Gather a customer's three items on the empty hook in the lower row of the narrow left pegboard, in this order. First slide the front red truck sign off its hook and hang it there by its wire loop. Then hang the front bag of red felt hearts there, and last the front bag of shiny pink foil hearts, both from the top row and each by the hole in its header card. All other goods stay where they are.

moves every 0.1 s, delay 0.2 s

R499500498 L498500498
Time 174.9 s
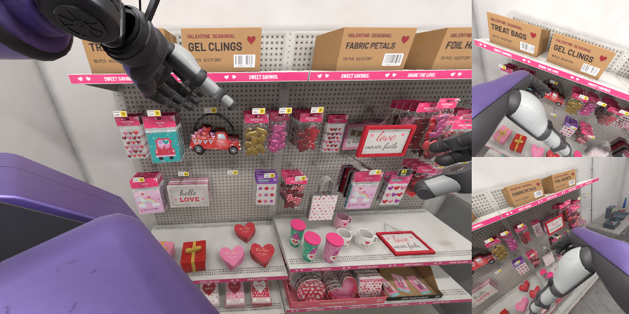C526 R589540320450565557576501565168t526481716i537682718m507683719r478684713l451681680e684550194 L481522392563564544557501418168t526519716i537318718m507317719r478316713l451319680e332492320

hold
Li502500500m501500500r500518502l500504502
Li503500500m502500500r501572489l503539511
R498498499 Li504500500m503500500r503603448l510593492
Lm503500500r504587407l513606444
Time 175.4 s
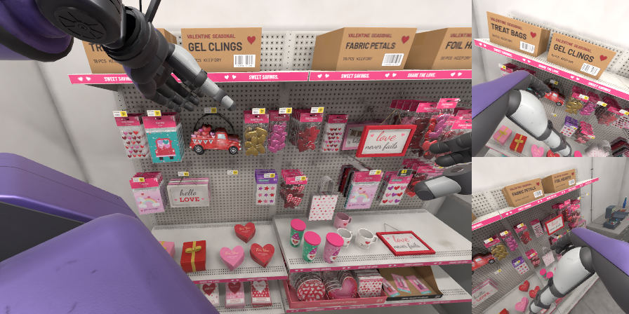C526 R589540320450565557576501565168t526481716i537682718m507683719r478684713l451681680e684550194 L481522392563564544557501418168t526518716i539318718m508317719r478344714l452330685e332492320

Lr504539419l509567421
Ll502518438
Lr500500490l500499476
Lt500499500i500502501m500501500r500500497l501498491
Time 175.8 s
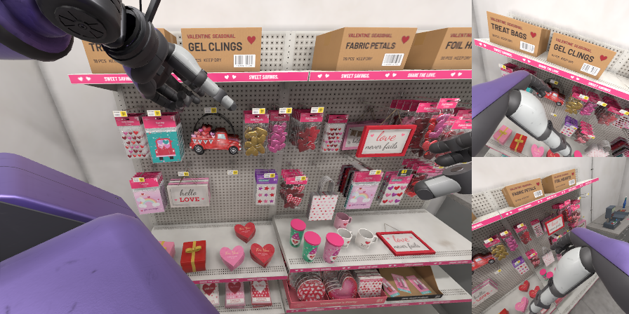C526 R589540320450565557576501565168t526481716i537682718m507683719r478684713l451681680e684550194 L481521392563564544557501418168t526519716i541318718m511317719r482430619l463434615e332492320

L498499500500501500500t500491502i500512501m500509500r500500498l501499495
L499499502501503501500t500486502i500515501m500512500
L500499505502507502500t500486501m500512500
L500501507503511503500i501510499m500512500
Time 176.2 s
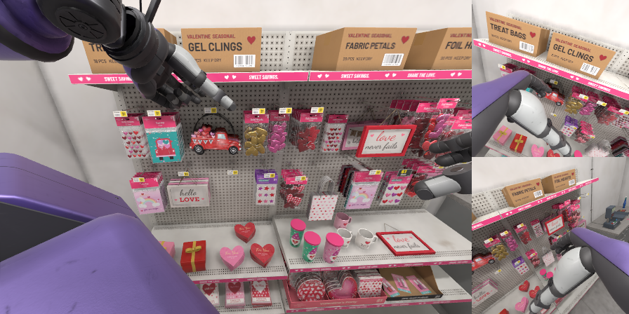C526 R589540320450565557576501565168t526481716i537682718m507683719r478684713l451681680e684550195 L481522393563564543555502416158t526512717i541330720m511325719r483430616l463432605e332494321

L499504510504513504500i500511500m500512500
L499505512505514504500i500510500m500512500
L499505511505513504500t500497498m500505500
L498505510505511504500t500490500m500505500e503528528
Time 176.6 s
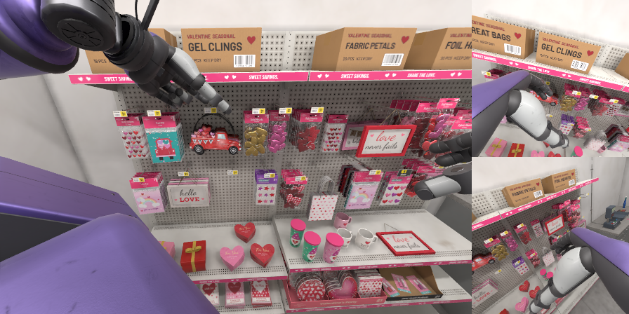C526 R589540320450565557576501565168t526481716i537682718m507683719r478684713l451681680e684550194 L483523396567567532535510407134t526502718i541343719m511340719r483430616l463432605e327514334

L497504510505509503500t500495501i500503500r500500499l501500499e500518514
L494505510505507502500t500499500i500501500m500502500r500499500e498509502
L491506509505505501500t500497500r500499500e498506499
L491506509506504501500t500498499i500499500r500500501e499504500
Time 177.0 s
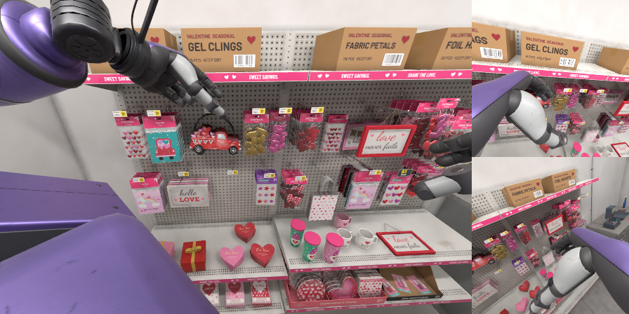C526 R589540320450565557576501565168t526481716i537682718m507683719r478684713l451681680e683550194 L484526401569569523516517403125t526496718i541346719m511345719r483430615l463432604e323530338

L492508510506505501500t500497500e500502499
L492512514507507501500t500495500i500502500m500503500r500500499e496497488
L489517520508509501500t500483500i500508500m500509499r500500495l500499496e494493480
L485522523510509501500t500497500i500501500m500502500r500500499l500500499e495499485
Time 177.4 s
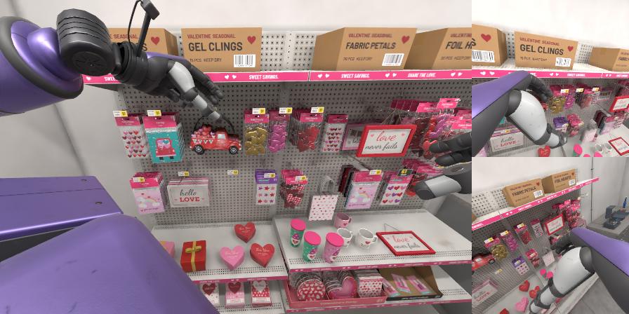C526 R589540320450565557576501565168t526482716i537682718m507683719r478684713l451681680e683550194 L482531408570568520501527404118t527491718i541347719m511346719r483430615l463432604e317533326

L483526526511507500500t500504500i500497500m500497500r500500501l500500501
L483532527512506499500r500500503
L484538529513505498500
L485541528512503498500
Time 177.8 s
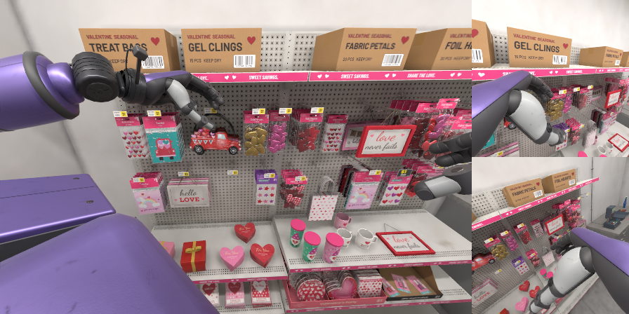C526 R589540320450565557576501565168t526482716i537682718m507683719r478684713l451681680e684550194 L477543421574564520486544411119t527491718i541346720m511346719r483430615l462432604e312535311

L488538523510500499500
L491534520510498499500
L493529518509498500500e504548537
L496525515508498500500e507535535
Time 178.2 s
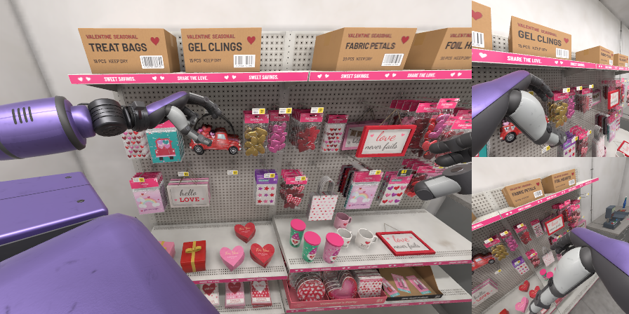C526 R589540320450565557576501565168t526481716i537682718m507683719r478684713l451681680e684550194 L473557431577558528485558420120t527491718i541345719m511345719r483430616l462432604e310548311

Re501511500 L498521513507497500500e509532534
Re501511500 L499520511506497500500e510533533
L498519511506497501500e511531531
L498519511507497501500e512530530
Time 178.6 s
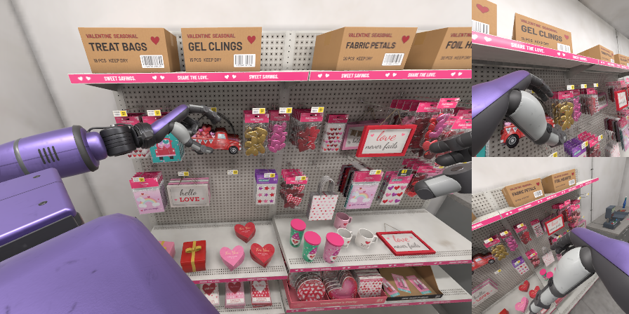C526 R589540320450565557576501565168t526481716i537682718m507683719r478684713l451681680e683550195 L473567439577552537488569429120t527491718i541345719m511345719r483430616l462432604e311566315

L498519511507497500500e513529529
L499519510507496500500e513527528
L500517510508496500500e513525527
L501517510509494501500e515525528
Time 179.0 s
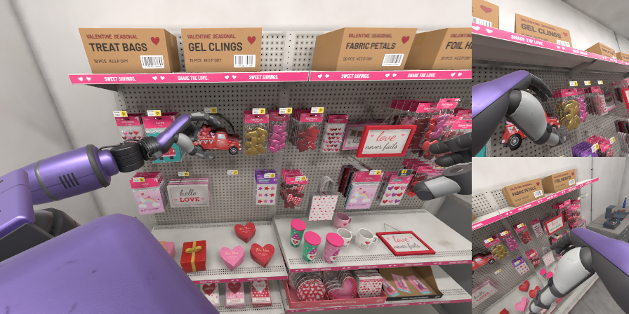C526 R589540320450565557576501565168t526481716i537682718m507683719r478684713l451681680e684550194 L473575444575547546491577437120t527491718i541345719m511345719r483430616l462432604e314583317

L501518511509493501500e516523529
L502519510510492501500e517520531
L502520511512491501500e517516534
L503517509513490502500e517506539
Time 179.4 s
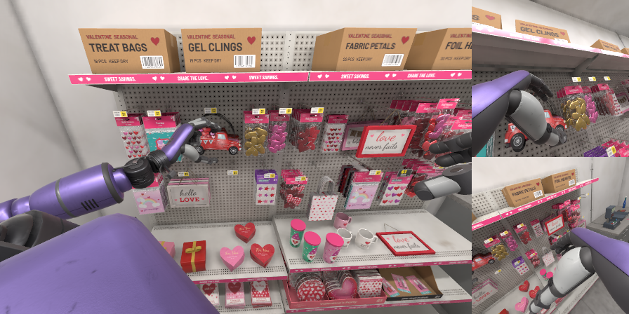C526 R589540320450565557576501565168t526481716i537682718m507683719r478684713l451681680e684550195 L474583451569539561497586449120t527491718i541345719m511345719r483430616l462432604e319599320

L504514506513490503500e514489545
L502510504511490504500e510465554
L501508502508491505500e510443563
L502506502505492505500e514433568
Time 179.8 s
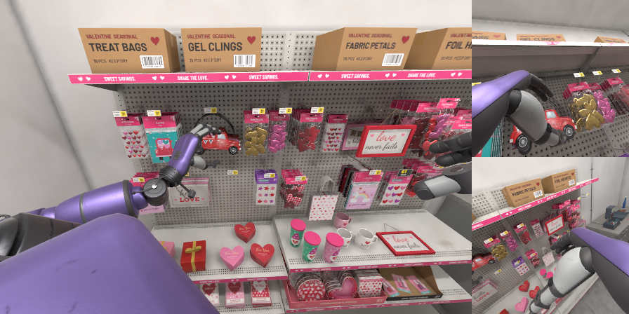C526 R589540320450565557576501565168t526481716i537682718m507683719r478684713l451681680e684550195 L474588455556524579503595469120t527491718i541345719m511345719r483430616l462432604e323600330

L503505502505491506500e524434572
L503505501506490506500e533442572
L503504500507489506500e541450571
L503504500507488506500e550456571
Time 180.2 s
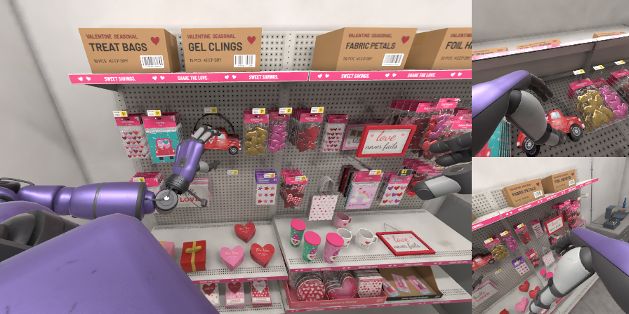C526 R589540320450565557576501565168t526481716i537682718m507683719r478684713l451681680e684550195 L474590456544516589501598481120t527491718i541345719m511345719r483430616l462432604e328578351

L502504500507487506500e557461570
L502504500508487505500e559467564
L502504500507488505500e558478555
L502504501504490504500e547487542
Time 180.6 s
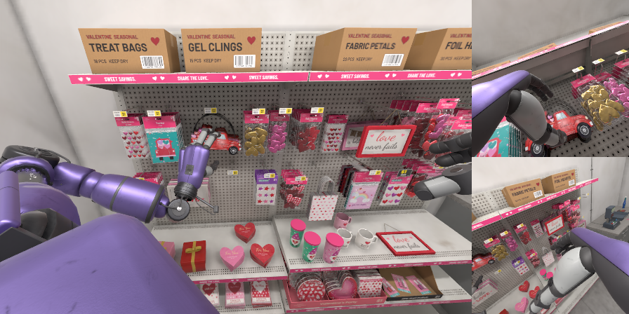C526 R589540320450565557576501565168t526481716i537682718m507683719r478684713l451681680e684550195 L474591456527505596497600495120t527491718i541345719m511345719r483430616l462432604e343565372

L501502500502493503500e536493530
hold
hold
hold
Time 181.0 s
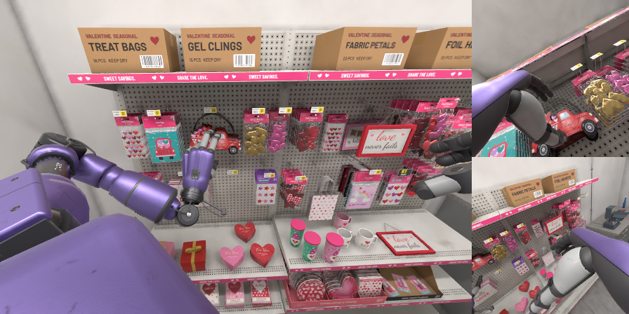C526 R589540320450565557576501565168t526481716i537682718m507683719r478684713l451681680e683550195 L474591456517500599494600501120t527491718i541345719m511345719r483430616l462432604e353563381

hold
hold
hold
hold
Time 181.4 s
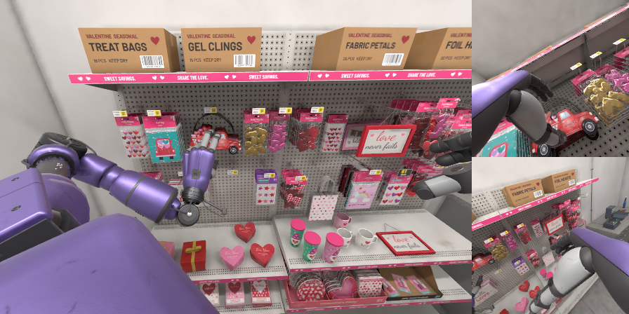C526 R589540320450565557576501565168t526481716i537682718m507683719r478684713l451681680e684550194 L474591456517501599493600500120t527491718i541345719m511345719r483430616l462432604e353563380

L498499498
hold
hold
hold
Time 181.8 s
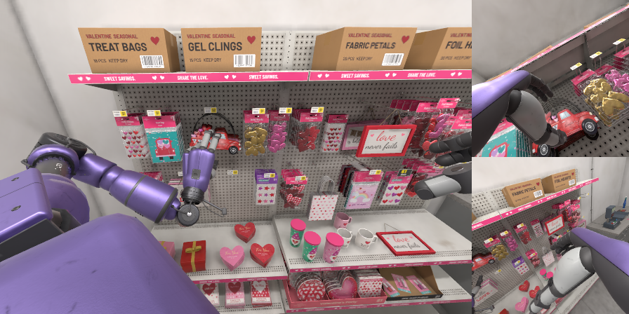C526 R589540320450565557576501565168t526481716i537682718m507683719r478684713l451681680e684550195 L474591456517501599493600500120t527491718i541345719m511345719r483430616l462432604e352563380

L500499505t500498500i500501500m500501500
L501499514500499500500t500494500i500503500m500503500r500500497l501500497e520499515
Re502511500 L504499527500498500500t500498500i500501500m500501500r499500500l501500500e523503518
L505500536500497501500t500501500r500500501e526506518
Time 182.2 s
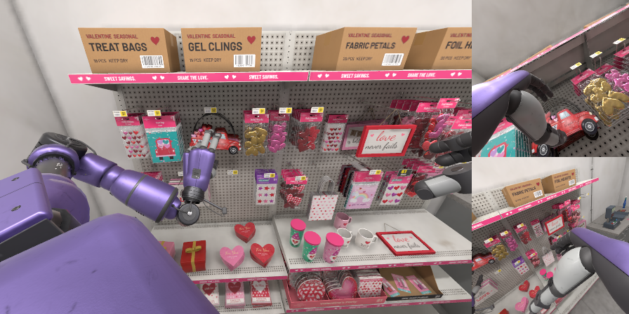C526 R589540320450565557576501565168t526481716i537682718m507683719r478684713l451681680e684550195 L474591459516501599493600500117t527489718i541346719m511346719r483430615l463432604e353563381

L506501540500497501500r500500502l500500502e527507519
L505502537500498500500e526508518
L503499528e523508515
L501498522e519507512
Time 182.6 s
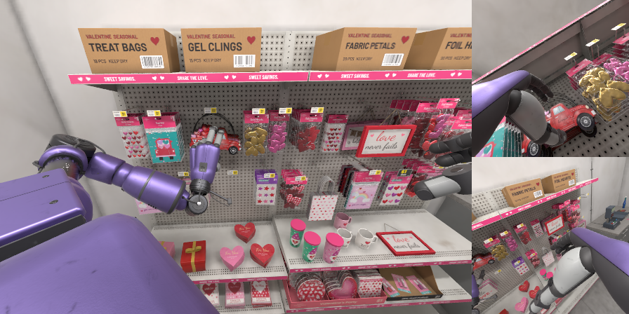C526 R589540320450565557576501565168t526481716i537682718m507683719r478684713l451681680e683551195 L477592476512501599493600500117t527490718i541347719m511347719r483430616l463432604e359565385

L500498516e517504511
L500498512
L500498506
L499499501
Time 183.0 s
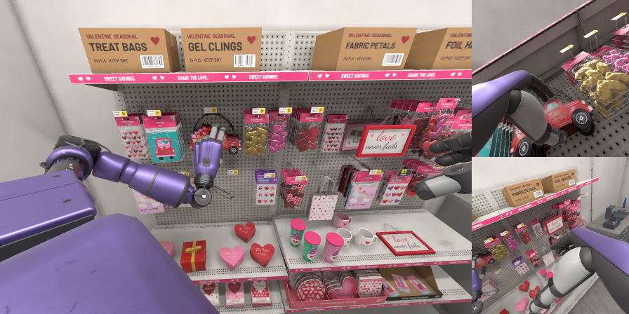C526 R589540320450565557576501565168t526481716i537682718m507683719r478684713l451681680e684550195 L478592485512500599493600500117t527490718i541347719m511347719r483430616l462432604e361567386

L498499498500499500500
Lt500497500i500504500m500504500
Lt500496500i500505500m500505500
hold
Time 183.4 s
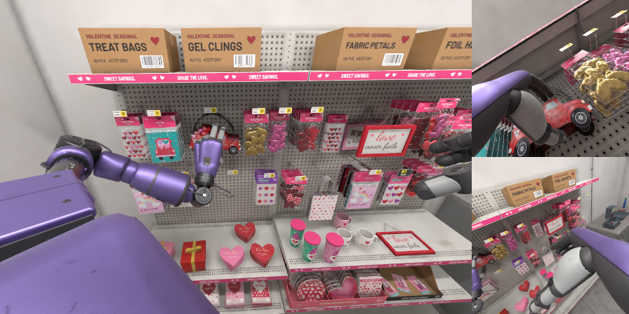C526 R589540320450565557576501565168t526481716i537682718m507683719r478684713l451681680e684551195 L478592486512501599493600500114t527489718i541349719m511348719r483430616l462432604e361567387

Lt500497500i500505500m500505500
Lt499497500i500505500m500505500
Lt499497500i500505500m500505500
Lt500496500i500505500m500499500
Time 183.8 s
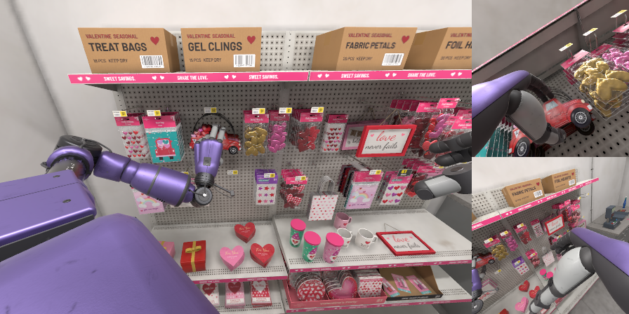C526 R589540320450565557576501565168t526481716i537682718m507683719r478684713l451681680e684551195 L478592486512501599493600500105t527485718i541354719m511354719r483430616l462432604e361567386

Lt500501500i500505500
Lt500499500i500501500m500502500
Lt500493500i500503500m500505500r500499496l501499497
Lt501487499i500505499m500508499r500500495l501499495
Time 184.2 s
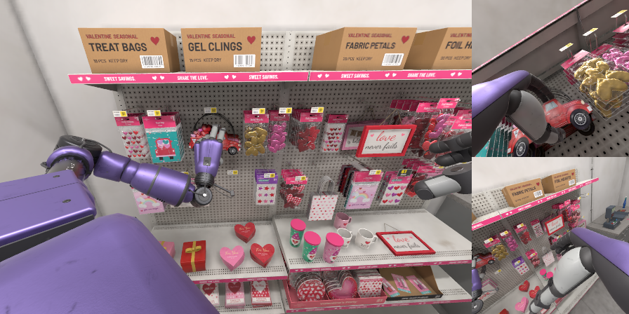C526 R589540320450565557576501565168t526481716i537682718m507683719r478684713l451681680e684551195 L478592486512501599493600500103t526485718i541357720m511354719r483430616l462432604e361566386

Lt501487499i500506499r500500495
Lt501486499i500508499m500508499r500500495l501499496
Lr500499495l501499496
Li499508500m500508499r500499495l501499496
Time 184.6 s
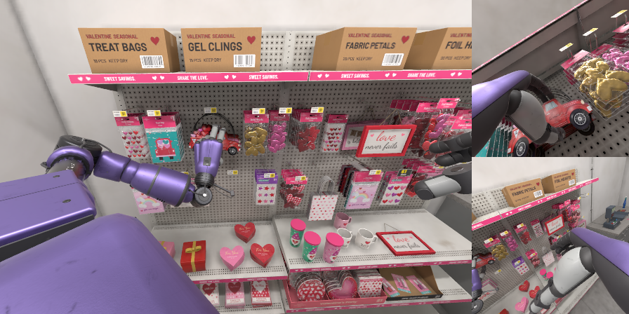C526 R589540320450565557576501565168t526481716i537682718m507683719r478684713l451681680e684551195 L478592486512501599493600500100t526482718i542357719m511356719r483430610l463430599e361567386

Lr500499495l500499496
Lr499499495l500499496
hold
L499498494r499499496l500499496
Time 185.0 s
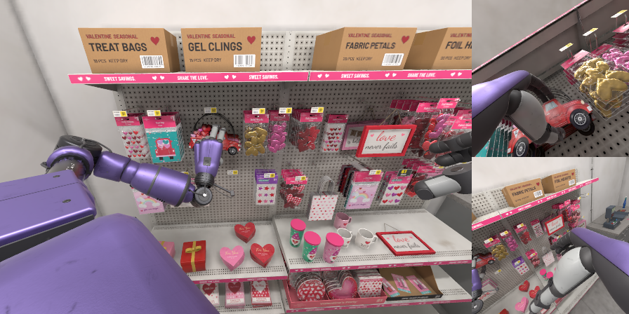C526 R589540320450565557576501565168t526481716i537682718m507683719r478684713l451681680e684551195 L478592486512501599493600500100t526482718i541358719m511356719r483429604l463429594e361567386

L499496488
L499493483r500498497l500499497
L500492481
L500494479t500486500r500497498
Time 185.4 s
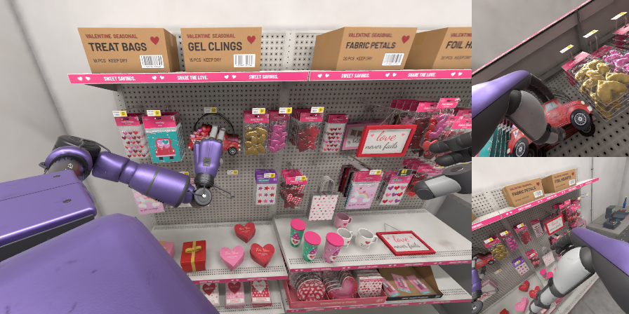C526 R589540320450565557576501565168t526481716i537682718m507683719r478684713l451681680e684551195 L478590481511501599493600500100t527483718i541358719m511357719r483428599l462428590e359566385

L500497476
L501502470
L504508467
L507524474e532509521
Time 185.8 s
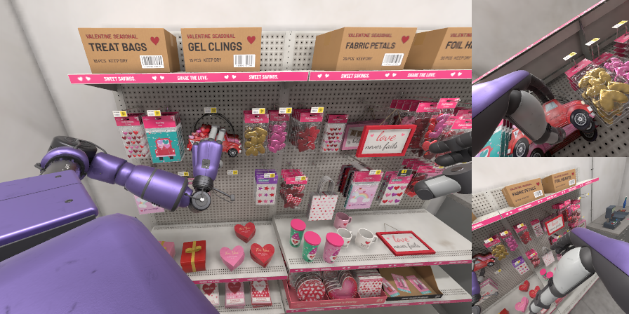C526 R589540320450565557576501565168t526481716i537682718m507683719r478684713l451681680e684551195 L479590470511502599493600499100t527484718i541358719m511357719r483425598l461427589e358567384

L510540486
L512548497
L512552502
L511550500e547524521
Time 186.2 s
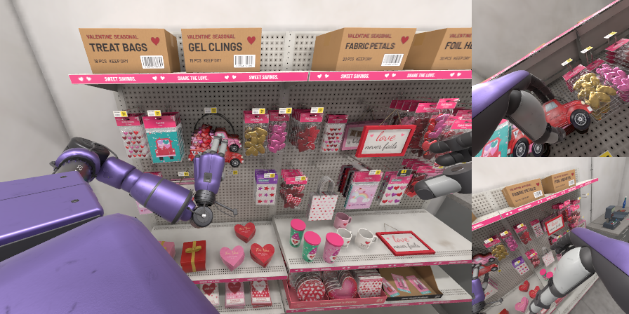C526 R589540320450565557576501565168t526481716i537682718m507683719r478684713l451681680e683550195 L483608463512500599494600501100t527484718i541359719m511357719r483425598l461427589e368572391

L511548498e546524518
L511548498e543526514
L511550500e540532509
L511550501t499485499i500506500e533537503
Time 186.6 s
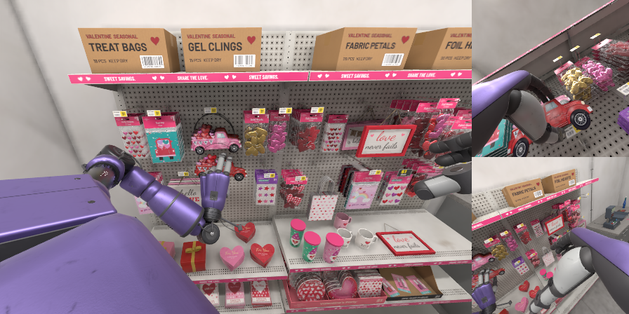C526 R589540320450565557576501565168t526481716i537682718m507683719r478684713l451681680e683550195 L488627464513498599494600503100t527484718i541359719m511357719r483425598l461427589e385583397

L511549500e528541498
L510548498e526541495
R498498497 L509547498e526540493
L509547499e527538492
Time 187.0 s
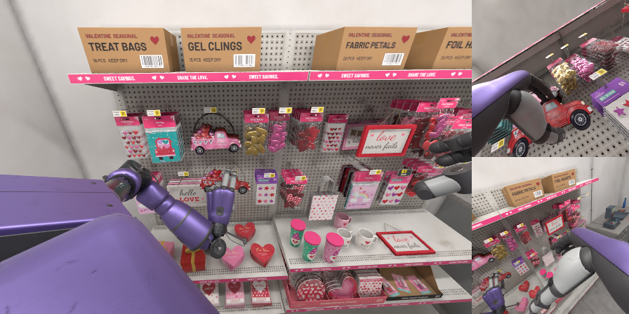C526 R589540320450565557576501565168t526481716i537682718m507683719r478684713l451681680e684550195 L493650464512498599494600502100t526483718i541358720m511357719r483425598l461427589e397601396

L508546501e527536490
L505540507e520534487
L503531512e511531486
L501520512e505521489
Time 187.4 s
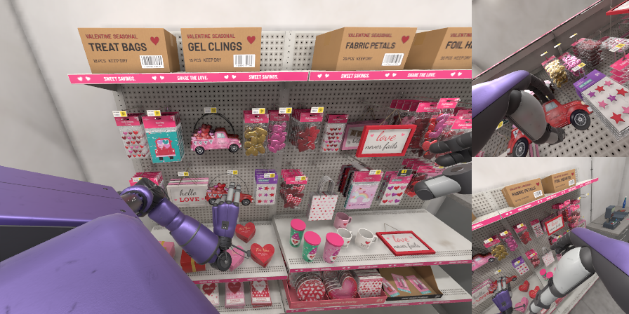C526 R589540320450565557576501565168t526481716i537682718m507683719r478684713l451681680e683550195 L497673467511497599494600503100t526483718i541358720m511357719r483425598l461427589e406618391

L499509510e503511494
L498501506
hold
hold
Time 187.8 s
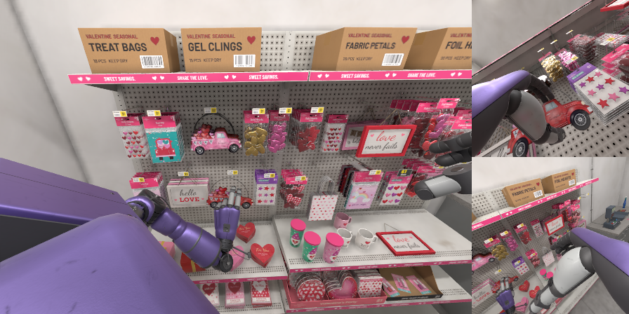C526 R589540320450565557576501565168t526481716i537682718m507683719r478684713l451681680e684550195 L498678471511499599494600502100t526483718i541358720m511357719r483425598l461427589e406624387

hold
hold
hold
L500499500
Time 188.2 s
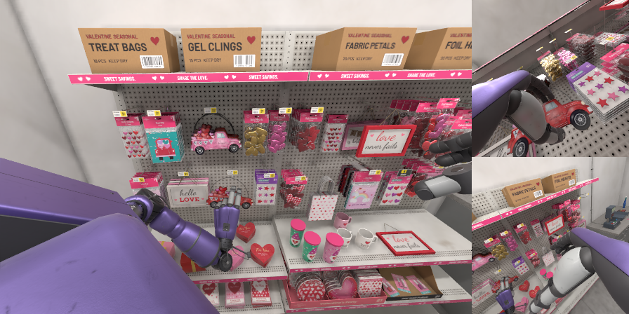C526 R589540320450565557576501565168t526481716i537682718m507683719r478684713l451681680e684551195 L498677471511501599493600500100t526483718i541358720m511357719r483425598l461427589e405623388

hold
L500498499
hold
hold
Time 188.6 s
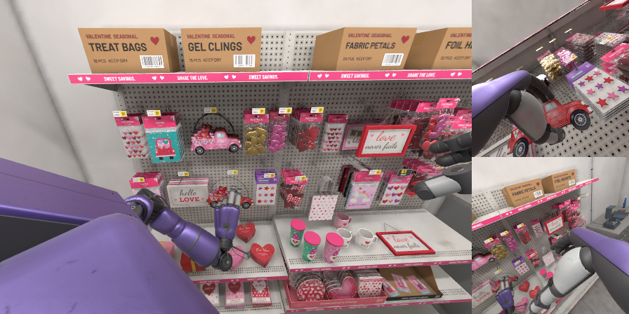C526 R589540320450565557576501565168t526481716i537682718m507683719r478684713l451681680e683551195 L498677471512501599493600500100t526483718i541358720m511357719r483425598l461427589e405623388

hold
L501498503
L503497508e508508497
L504496512e506512494
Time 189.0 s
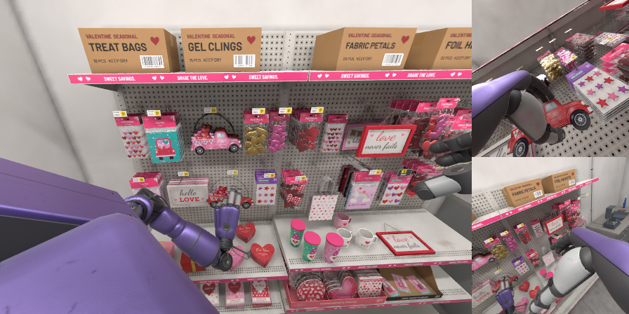C526 R589540320450565557576501565168t526481716i537682718m507683719r478684713l451681680e684551195 L498677472512501599493600500100t526483718i541358720m511357719r483425598l461427589e405623388

L503498514e507513493
L502499516e509513493
L501500518e512510496
L499500523
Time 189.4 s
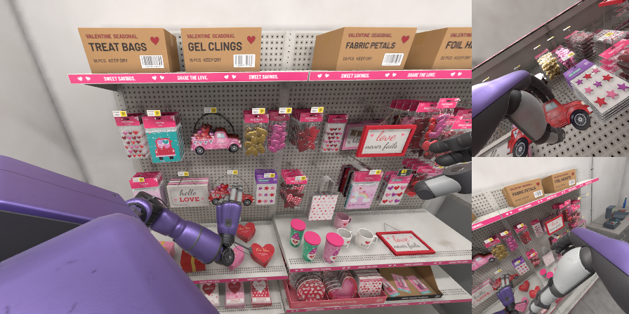C526 R589540320450565557576501565168t526481716i537682718m507683719r478684713l451681680e684550195 L500677480511501599493600500100t526483718i541358720m511357719r483425598l461427589e405626385

L499500528
L499500532
L498501532
L499501529
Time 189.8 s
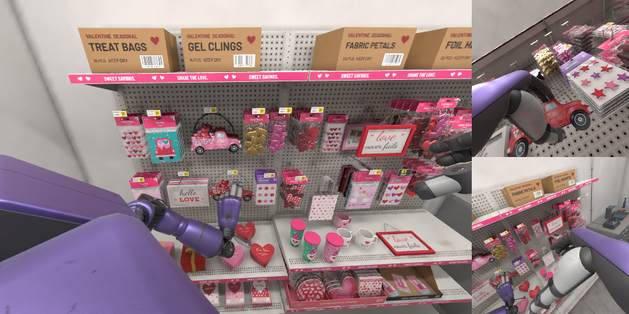C526 R589540320450565557576501565168t526481716i537682718m507683719r478684713l451681680e683550195 L500677492512499599493600501100t526483718i541358720m511357719r483425598l461427589e409628385

L501501525498500501500
L503501520t501485499
L505502516
L505504510
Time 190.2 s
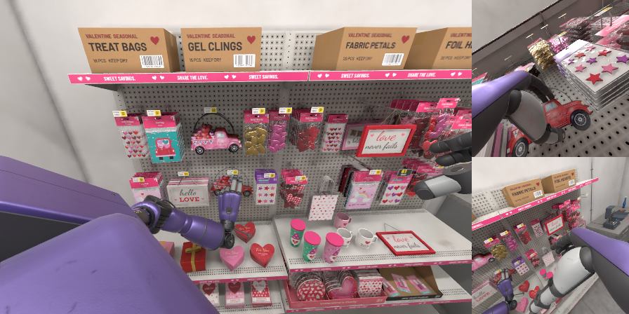C526 R589540320450565557576501565168t526481716i537682718m507683719r478684713l451681680e683550195 L501679504512500599493600501100t526483718i541358720m511357719r483425598l461427589e415629385

L502504505
L500502500
hold
hold
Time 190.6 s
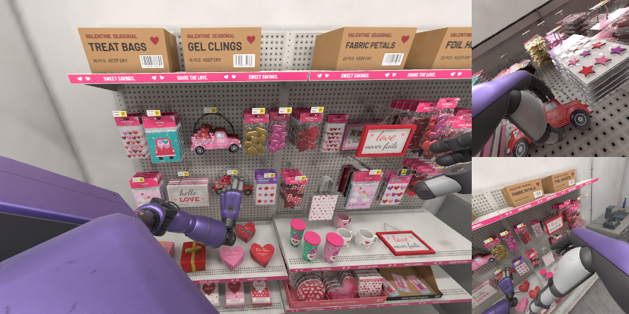C526 R589540320450565557576501565168t526481716i537682718m507683719r478684713l451681680e683550195 L502681508512500599493600500100t527483718i541358720m511357719r483425598l461427589e419631385

hold
Lt500489500i500505500m500505500
Lt500496500i500502500m500502500
Lt500501500i500499500m500499500
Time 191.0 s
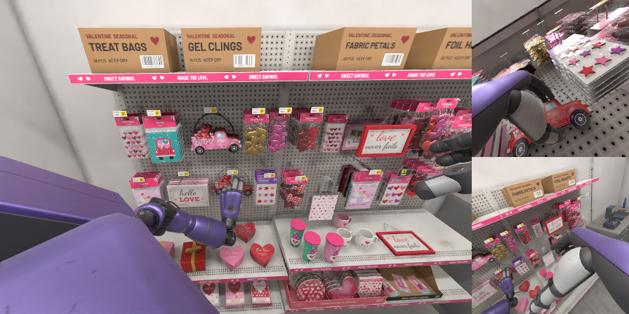C526 R589540320450565557576501565168t526481716i537682718m507683719r478684713l451681680e683550195 L502681508512501599493600500100t527483718i542358720m511357719r483425598l461427589e418631385

Lt500502500i500498500m500498500
Lt500503500i500496500m500497500
Lt500504500i500495500m500496500
Lt500508500i500489500m500490500r500500505l501503506
